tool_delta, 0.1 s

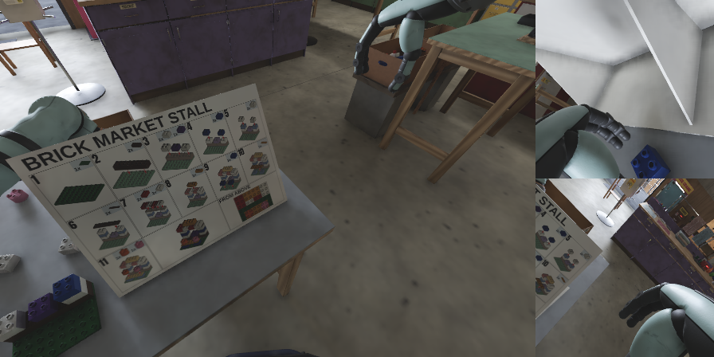R 168 149 331, 0 100 0, -49 0 87, 52, tips 13 7 104, 18 71 105, 3 71 105. L -320 445 363, 0 100 0, -100 0 3, 51, tips 12 -7 104, 18 -71 105, 3 -71 105. Base. Camera 1271, 1 77 64, 100 -2 0

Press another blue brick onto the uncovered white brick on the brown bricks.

R500500500500500500501t500501500i500500500m500500500 L500499509500500500489t500494500i500506500m500505500 B500500500
